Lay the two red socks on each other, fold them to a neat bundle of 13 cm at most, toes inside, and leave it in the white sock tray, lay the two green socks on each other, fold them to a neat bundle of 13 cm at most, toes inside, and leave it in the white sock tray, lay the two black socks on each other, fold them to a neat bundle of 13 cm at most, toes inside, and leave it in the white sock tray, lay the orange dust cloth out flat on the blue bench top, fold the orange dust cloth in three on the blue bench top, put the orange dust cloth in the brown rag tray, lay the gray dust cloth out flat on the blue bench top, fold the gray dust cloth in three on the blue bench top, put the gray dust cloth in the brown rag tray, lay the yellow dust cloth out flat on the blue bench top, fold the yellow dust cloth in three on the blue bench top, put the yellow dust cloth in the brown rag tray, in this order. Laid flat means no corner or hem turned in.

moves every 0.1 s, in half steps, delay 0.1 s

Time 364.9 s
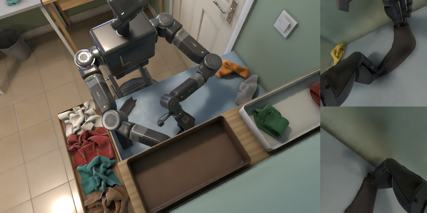C567 R526755272501600498545497411000t515540625i521551626m505550626r488547622l472549609e442713328 L525755328503600498419503558000t515465625i522451625m504450626r487453621l472451609e558713401

hold
Li499519491
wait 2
R496496502 L498494502
R492486501 L494482501
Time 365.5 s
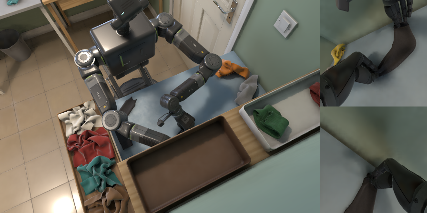C567 R526755272501600498545498411000t515540625i522551626m505549626r488547622l472549609e442713328 L525755328503600498419504558000t515463625i522450626m504451626r487453621l473451609e558713401

R490472503 L492468503e499480494
R489460507 L489460509e500474496
R490456517 L488460517e504476500
R487462527 L489462527500502498500e510470505
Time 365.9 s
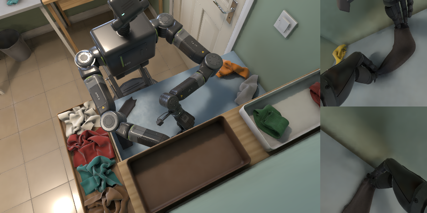C567 R524751272501600498545498411000t515540625i522551626m505549626r488547622l472549609e440711326 L524751328503600498419503558000t515463624i522450626m504451626r487453621l473451609e558710400

R485468547 L487468545498504498500e519456514
R485470563 L487470563496504496500e526440523
R489470569 L488470571496504496500e525432527
R495468568 L493466570498506496500e521428528
